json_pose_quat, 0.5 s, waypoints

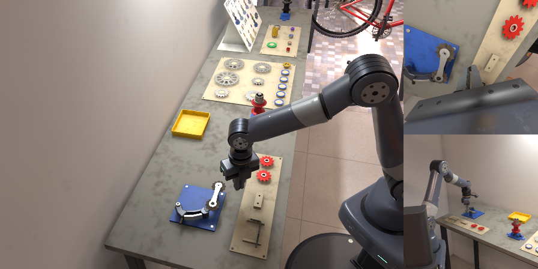R 435 -289 91, -1 0 -100, -99 13 1, 7. Base. Camera 838 255 929, -34 -66 -67, -87 49 -4
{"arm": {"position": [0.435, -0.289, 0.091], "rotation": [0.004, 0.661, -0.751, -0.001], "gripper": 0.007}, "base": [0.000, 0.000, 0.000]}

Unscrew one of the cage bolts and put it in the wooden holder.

{"arm": {"position": [0.396, -0.239, 0.067], "rotation": [0.004, 0.391, -0.920, 0.001], "gripper": 0.000}}
